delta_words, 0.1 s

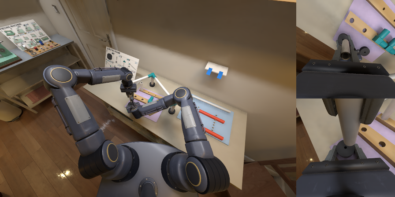R -150 747 472, -35 64 69, 89 0 45, 55. L -140 629 480, 0 100 0, 100 0 -1, 26. Base. Camera 775, 0 81 59, 100 0 0

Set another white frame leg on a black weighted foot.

R down 1 tipaway 0 close 10 L left 12 down 13 near 6 ccw 4 close 8
